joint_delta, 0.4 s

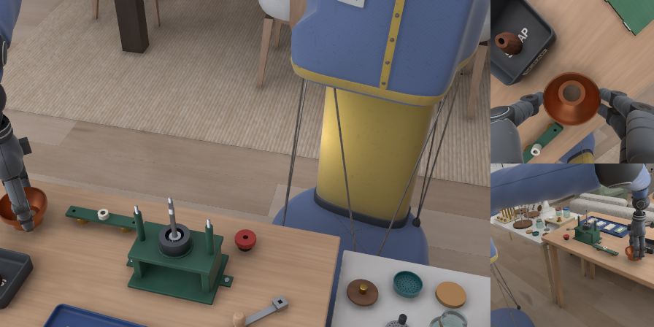R joints 116 58 -131 95 -71 12 -106, 757 -545 61, 0 0 -100, -64 -77 0, 92, tips 0 -60 176, 15 54 178, -15 54 178. Torso joints 583. Camera 1332 227 925, -68 -31 -67, -41 91 0

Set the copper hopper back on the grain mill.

R537487520529461520573485t500512500i500490499m500490499 T499
